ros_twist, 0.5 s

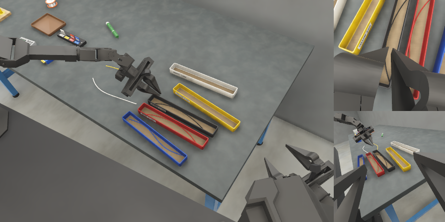R 329 -493 192, 53 84 -12, 85 -53 3, 66. L 445 -63 88, 12 -67 -73, -98 6 -21, 5. Camera -56 -451 850, 47 34 -81, 48 -87 -9

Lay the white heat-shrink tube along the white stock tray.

right_twist: {linear: {x: 0.000, y: 0.000, z: 0.000}, angular: {x: 0.00, y: 0.00, z: 0.00}}
right_gripper: {position: 0.066}
left_twist: {linear: {x: 0.008, y: 0.077, z: 0.026}, angular: {x: -0.28, y: 0.22, z: 0.00}}
left_gripper: {position: 0.005}
